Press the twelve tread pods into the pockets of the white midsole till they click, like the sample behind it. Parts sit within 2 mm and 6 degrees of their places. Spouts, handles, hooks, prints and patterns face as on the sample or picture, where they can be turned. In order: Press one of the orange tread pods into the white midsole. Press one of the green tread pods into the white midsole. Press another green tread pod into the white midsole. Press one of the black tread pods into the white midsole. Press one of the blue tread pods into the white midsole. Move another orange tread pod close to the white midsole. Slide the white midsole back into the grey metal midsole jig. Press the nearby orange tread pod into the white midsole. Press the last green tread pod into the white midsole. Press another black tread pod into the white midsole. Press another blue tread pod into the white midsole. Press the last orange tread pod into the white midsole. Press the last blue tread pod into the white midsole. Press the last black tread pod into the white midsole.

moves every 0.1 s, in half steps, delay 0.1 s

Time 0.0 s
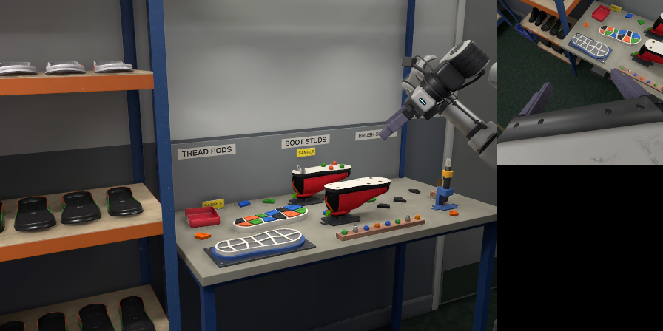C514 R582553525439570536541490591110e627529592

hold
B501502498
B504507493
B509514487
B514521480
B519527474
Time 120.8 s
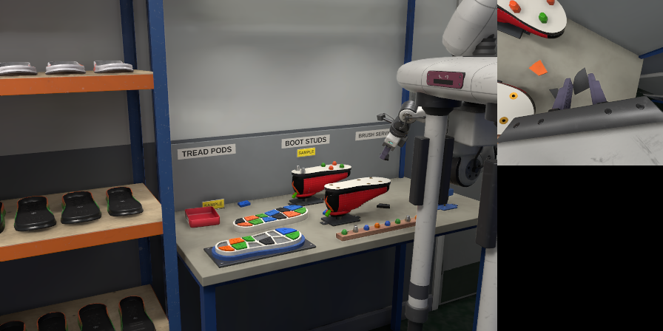C514 R632606696482580558557461572030e718558613

R385480428505514526500
R383482427501512531500
R381488426494510534500
R379492425490506536500
R379498425486506536500
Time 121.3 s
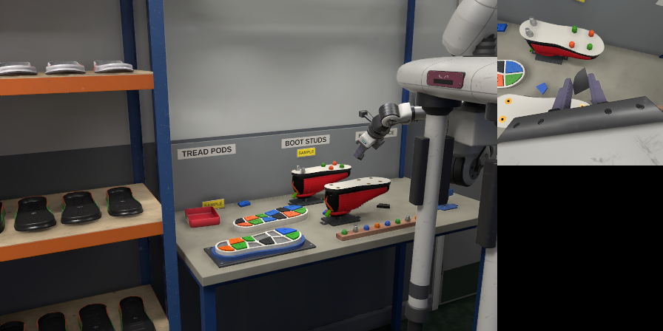C514 R602601678472572564573473563030e707556625

R379500425480506535500
R382506420475504534500e420520562
R386510417472504532500e416520557
R391514413470506527500
R392518411469506521500
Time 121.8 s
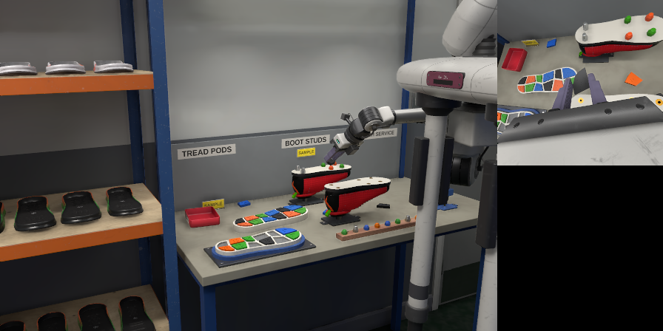C514 R571602657453571553579508560030e688561641

R395524411469508514500
R398526413469510510500
R400528414473512503500
R403530416478514499500
R407532418481516493500
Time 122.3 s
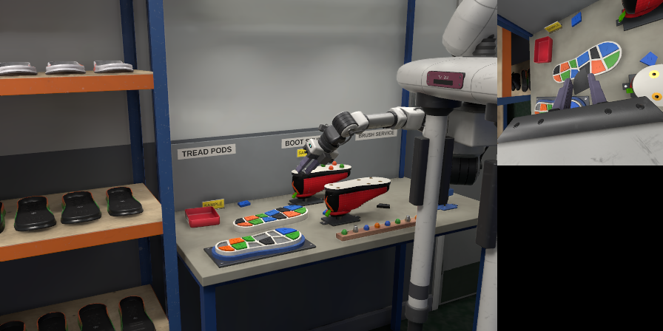C514 R544608635448577537582532547030e655564652

R407536420484518488500
R411538422490520482500
R413538423493520480500
R414538424499520478500
R415540427501520478500
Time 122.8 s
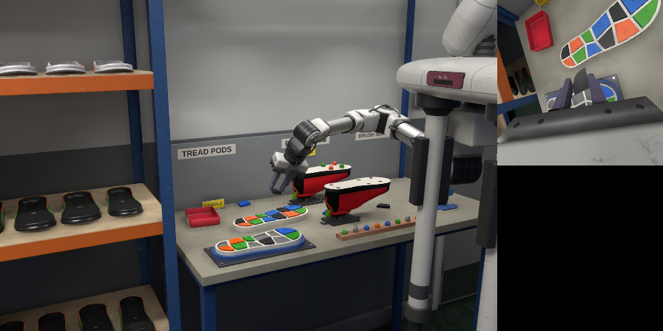C514 R520617615465587535592526529030e614564647

R414542429505520480500
R414546429507518481500
R414548429507514483500
R415550432508512486500
R418550438506508490500
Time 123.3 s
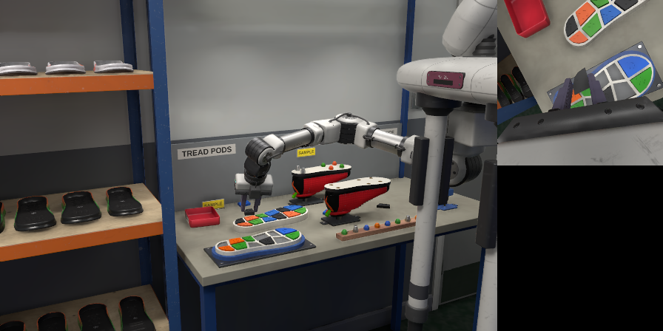C514 R498629596488590542599507513030e578568623

R424550444504504493500
R441546458504502498500
R456538472503500499500
R471526486
R484516491
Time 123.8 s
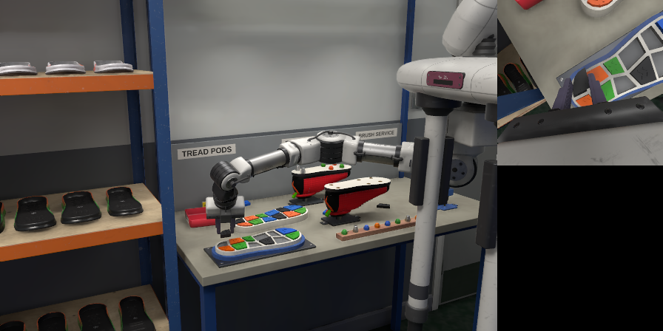C514 R481641584497588547600500508030e562578598

hold
hold
hold
hold
R501504498
R502506497
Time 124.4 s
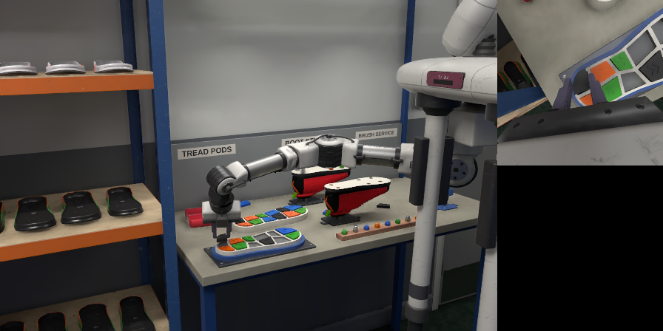C514 R479643583496588547600500508030e561580595

R501508494
R501508494
R502510497
R501512498
R500512500
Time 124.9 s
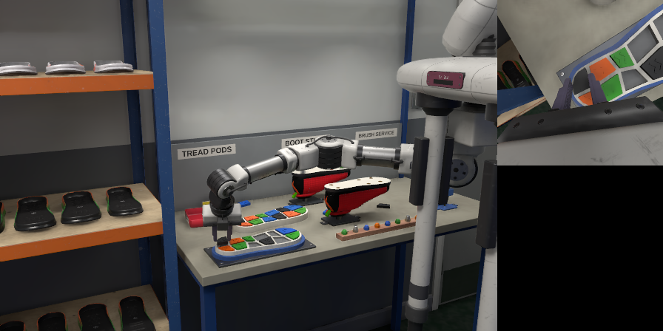C514 R479645582496588547600500508030e561580595

R500510500500500500510
R500504500500500500507
R500502500
hold
hold
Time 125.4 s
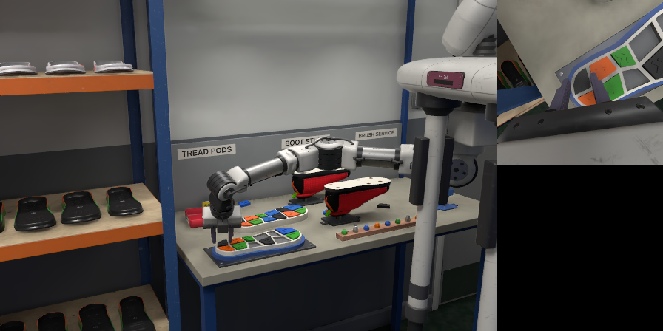C514 R479647581496588547600500508037e561581595

R499496502
R501490503
R501488505
R500492507
hold
hold
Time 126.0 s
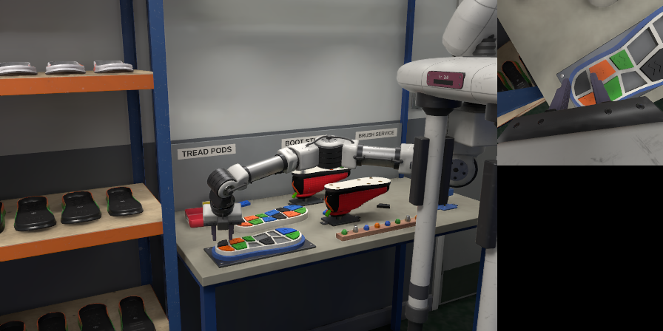C514 R480645583496588547600500508037e561580596

R500500500500500500475
hold
hold
hold
hold
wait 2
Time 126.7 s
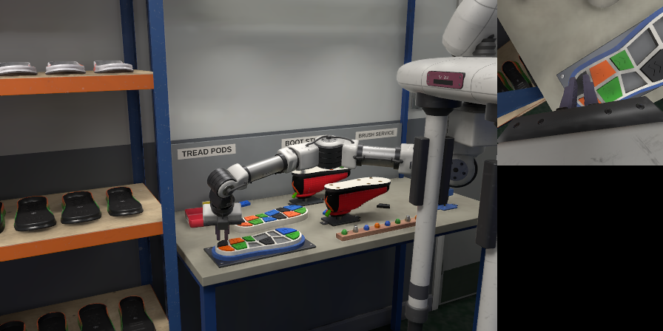C514 R479645583496588547600500508012e561580596

R500506500
R500510500
R500516500
R500518500
R500522500
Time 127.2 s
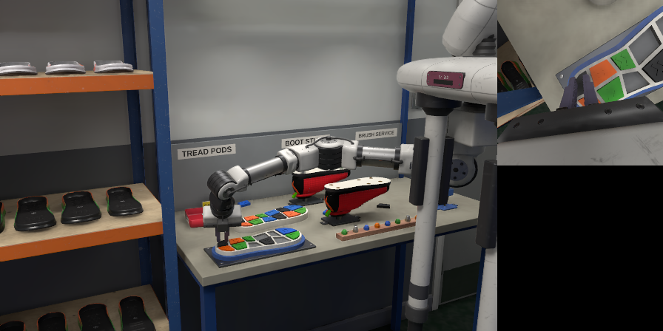C514 R479646583496588547600500508012e561581596

R500530500
R500536500
R500542500
hold
hold
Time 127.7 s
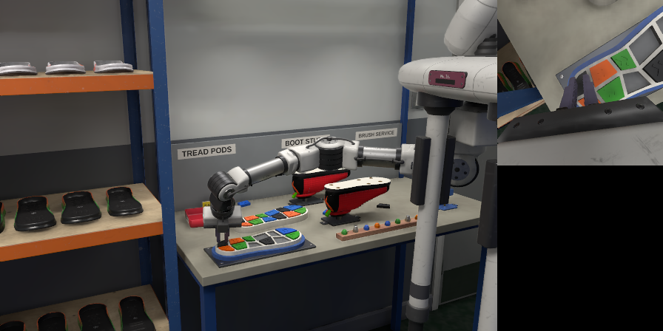C514 R479647583496588548600500508012e561582595

R500516500
R500492500
R501474498
R504458500
R517452507497498501500
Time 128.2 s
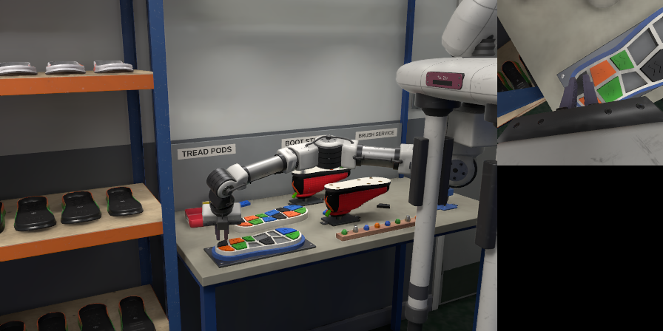C514 R479643582496588547600500508012e561580595

R527452518496492502540
R538456534494482503500
R546462543493472505500
R552468549493460508500
R553472547496450511500
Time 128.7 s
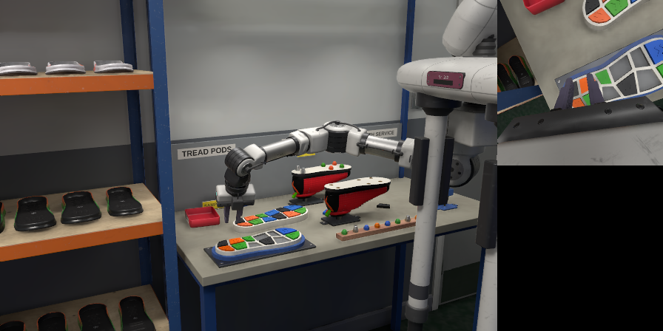C514 R488632590486590541597504524032e569572611

R550474545502444513500
R548476544506442513500
R548476544515440514500
R548474544521442512500
R548474544530444508500
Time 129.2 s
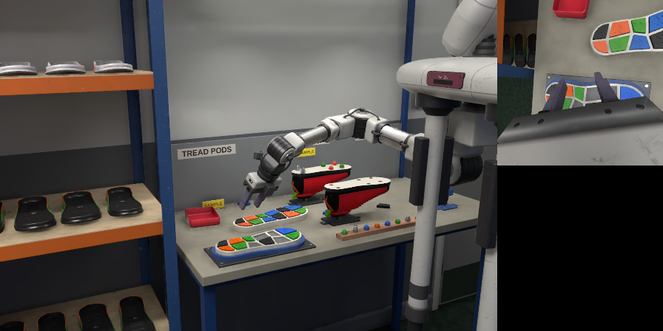C514 R502625601457584532572511569052e594565636

R547474546535448504500
R549476547540450498500
R549476547542454495500e577486527
R549476547544456489500e570492523
R549478547543458481500e565500519
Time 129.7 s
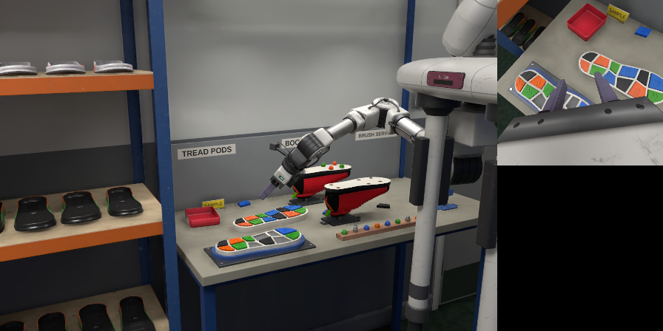C514 R514618613441573534533483593052e617557646

R547478546544460477500e560502516
R545480545539460472500e556500512
R545480545535462467500e552496510
R546482543531462463500e548492505
R545484542526460460500e546488501
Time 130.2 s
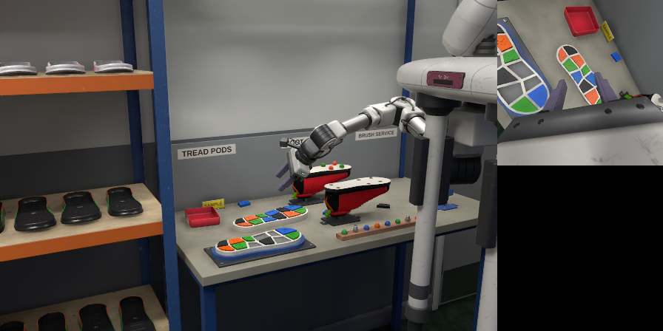C514 R527613625445574539491448585052e633557650

R542484543520460458500e539502504
R543486541515460458500e539500504
R543486541508458458500e533492499
R541486540504456458500e530488497
R541486540498454460500
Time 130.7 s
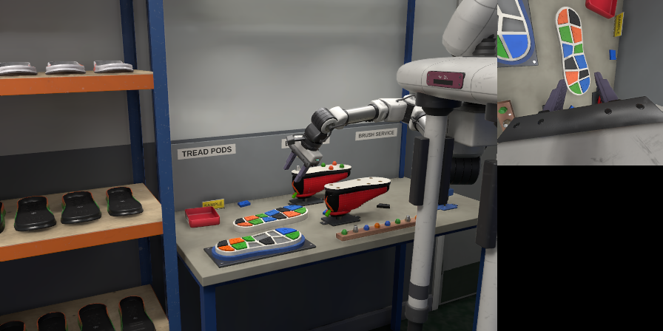C514 R538609636461586532443450565052e643556650

R541488540493454461500
R541490540489452463500
R541490540482450467500
R541490540479448469500
R545492542474448473500
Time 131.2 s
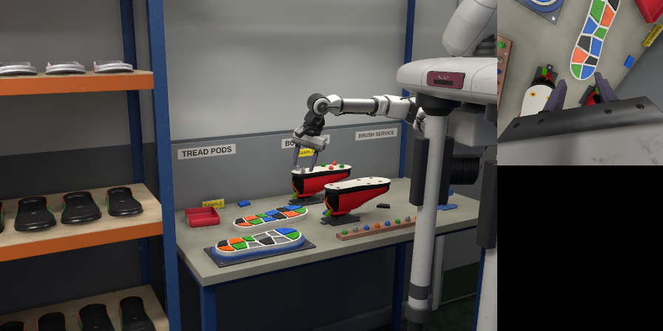C514 R549605646482598509409480536052e648557651

R548496544470450476500e499520506
R556504551469452482500e505528507
R563514555469456486500e509534508
R569542556475468492500
R568570554484480495500
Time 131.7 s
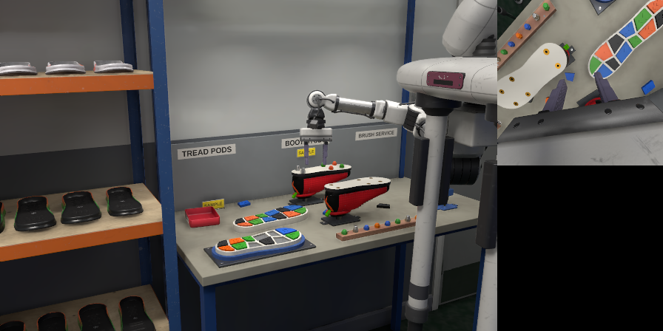C514 R563606659500598479400500497052e649564653

R557600541
R541620521
R526624506
R514614499
R507592495
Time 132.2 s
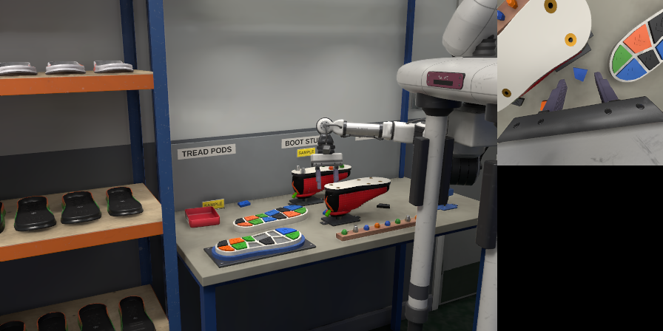C514 R575634665503597474400500491052e658579654

R504570493
R502544497
R501524498
R500510500
hold
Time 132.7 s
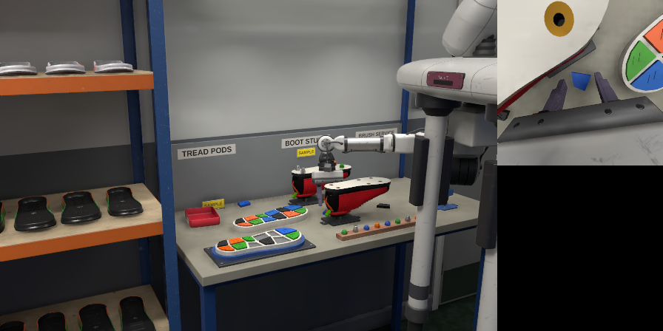C514 R576648664503597474400500491052e660587654

hold
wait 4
R498506499500498500500
R498516499
R498524499
R499526502499500502500
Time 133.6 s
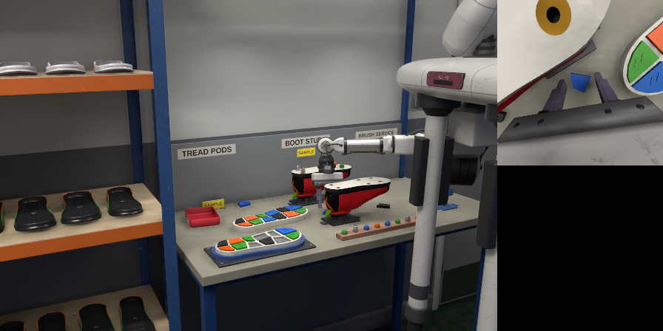C514 R575650664503597475400500490052e660588654

R500520500
R500512500
R500506500
hold
hold
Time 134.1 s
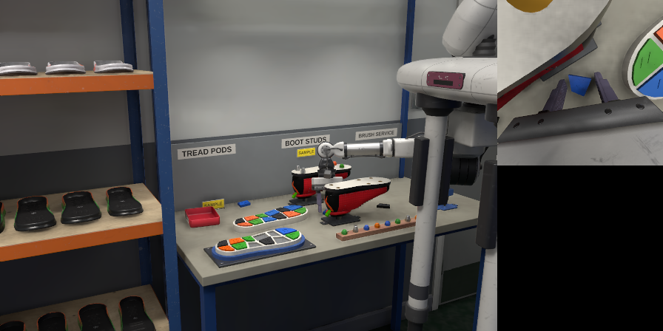C514 R575654664502597474400500490052e660591654

R500500500500500500476
hold
hold
hold
hold
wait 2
